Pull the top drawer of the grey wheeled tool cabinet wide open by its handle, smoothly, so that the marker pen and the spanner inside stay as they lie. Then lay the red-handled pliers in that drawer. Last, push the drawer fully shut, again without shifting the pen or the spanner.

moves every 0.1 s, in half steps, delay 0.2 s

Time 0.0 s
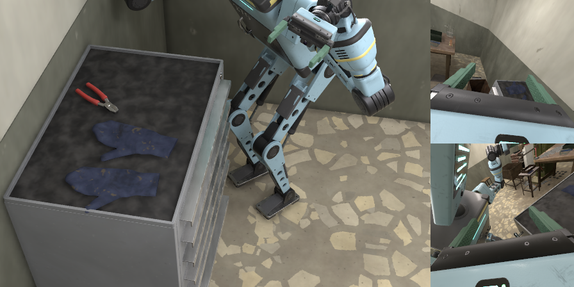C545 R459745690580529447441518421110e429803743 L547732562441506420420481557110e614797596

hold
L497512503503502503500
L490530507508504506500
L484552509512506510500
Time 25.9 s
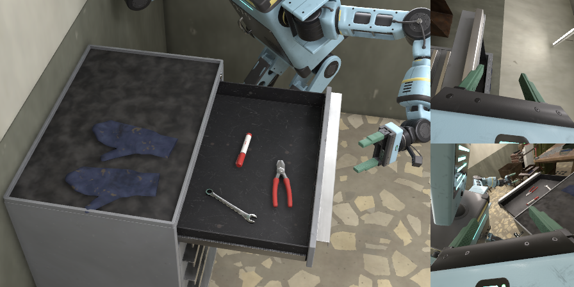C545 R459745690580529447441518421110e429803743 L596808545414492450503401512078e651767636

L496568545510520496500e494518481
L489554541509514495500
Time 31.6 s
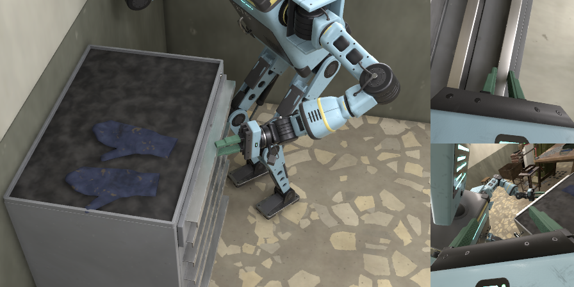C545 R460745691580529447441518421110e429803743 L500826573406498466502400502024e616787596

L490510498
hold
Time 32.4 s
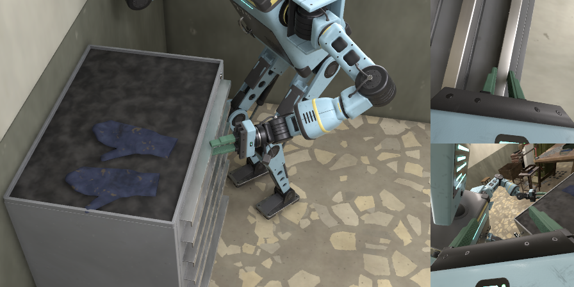C545 R460745691580529447441518421110e429803743 L496826573406498466501400502025e613787594

L509500497
L520498504
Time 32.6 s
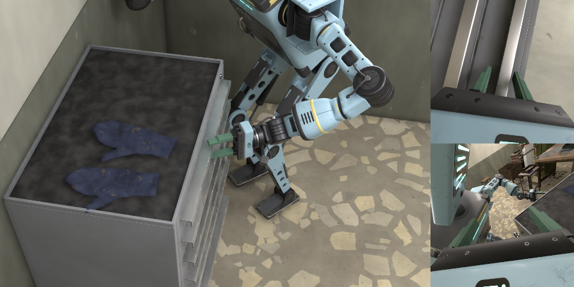C545 R459745690580529447441518421110e429803743 L494828573406500467500400500054e612787594

L529500508
L546496512
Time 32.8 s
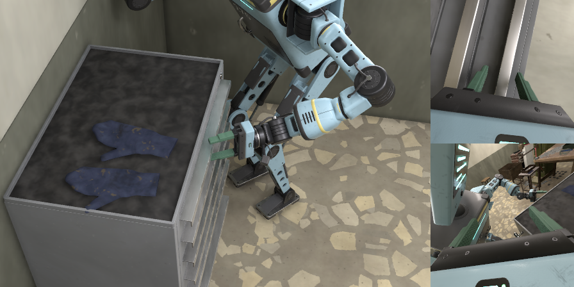C545 R460745691580529447441518421110e429803743 L495827573406500467500400500060e613787594

L560492515
L575484512
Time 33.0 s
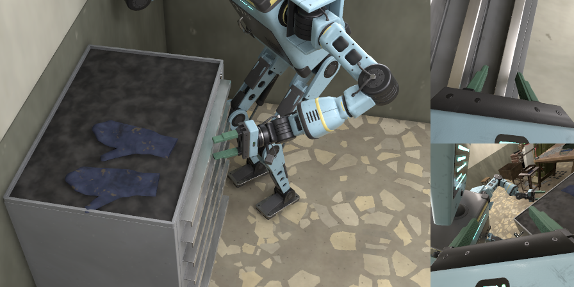C545 R459745690580529447441518421110e429803743 L499827574406500467500400500060e616787596

L580478510e581496569
L576474505e578498572
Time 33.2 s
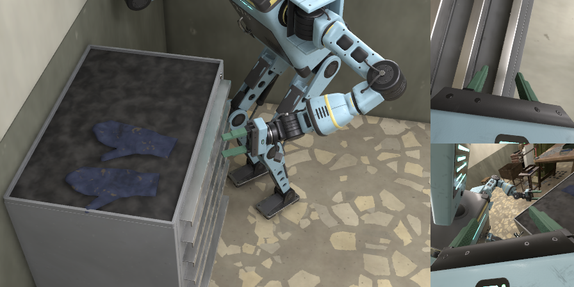C545 R459745690580529447441518421110e429803743 L506826576406500467500400500060e623787600

L568474502
L557476499
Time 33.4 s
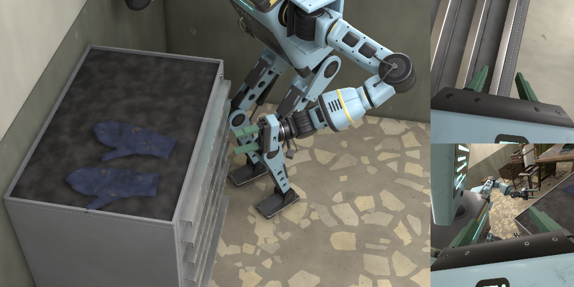C545 R459745690580529447441518421110e429803743 L515824577406501467499400500060e631786607

L550480497
L540482499
